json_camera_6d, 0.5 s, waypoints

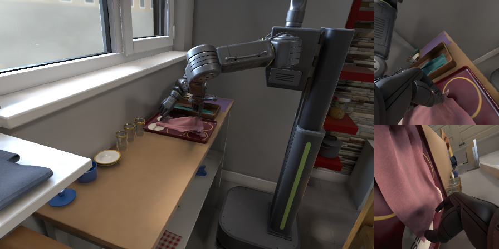R -125 -39 1205, -49 73 47, -29 37 -88, 28, tips 13 11 104, 13 67 105, 5 36 63, -8 34 56, -18 33 50. L 61 -44 1157, -5 90 44, -7 43 -90, 0, tips 12 -31 106, 14 -42 105, 5 -38 53, -8 -36 47, -18 -35 43. Base. Camera 514, 5 -90 -43
{"right": {"position": [-0.125, -0.039, 1.205], "rotation": [0.820, 0.571, -0.034, -0.294, 0.370, -0.881], "gripper": 0.028, "thumb": [0.013, 0.011, 0.104], "index": [0.013, 0.067, 0.105], "middle": [0.005, 0.036, 0.063], "ring": [-0.008, 0.034, 0.056], "little": [-0.018, 0.033, 0.050]}, "left": {"position": [0.061, -0.044, 1.157], "rotation": [0.996, 0.077, -0.042, -0.071, 0.433, -0.898], "gripper": 0.000, "thumb": [0.012, -0.031, 0.106], "index": [0.014, -0.042, 0.105], "middle": [0.005, -0.038, 0.053], "ring": [-0.008, -0.036, 0.047], "little": [-0.018, -0.035, 0.043]}, "base": [0.000, 0.000, 0.000]}

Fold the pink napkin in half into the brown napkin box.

{"right": {"position": [-0.126, -0.032, 1.209], "rotation": [0.821, 0.570, -0.035, -0.294, 0.369, -0.882], "gripper": 0.029, "thumb": [0.013, 0.011, 0.104], "index": [0.013, 0.068, 0.105], "middle": [0.005, 0.036, 0.062], "ring": [-0.008, 0.034, 0.056], "little": [-0.018, 0.033, 0.050]}, "left": {"position": [0.061, -0.044, 1.157], "rotation": [0.996, 0.077, -0.042, -0.071, 0.434, -0.898], "gripper": 0.001, "thumb": [0.015, -0.054, 0.096], "index": [0.018, -0.022, 0.095], "middle": [0.005, -0.037, 0.053], "ring": [-0.009, -0.035, 0.047], "little": [-0.018, -0.035, 0.043]}, "base": [0.000, 0.000, 0.000]}
